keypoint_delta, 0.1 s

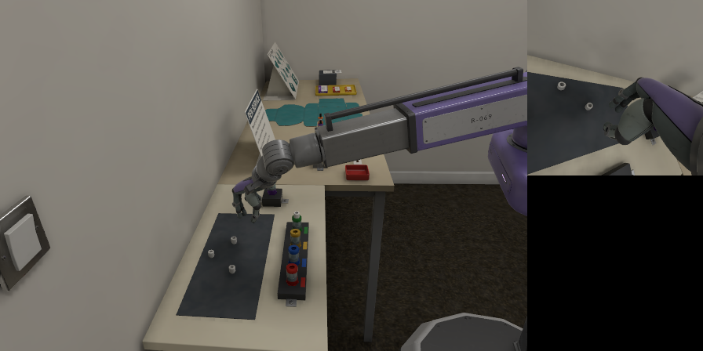R -80 589 913, 1 100 0, -72 0 69, 29, tips 15 26 122, 24 69 123, 6 70 123, -9 31 78, -18 32 70. Base. Camera 671, -3 46 89, 100 6 0

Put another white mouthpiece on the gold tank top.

R466527490504501497495501500t500500500i500500500m500501500r500500500l500500501 B500500500
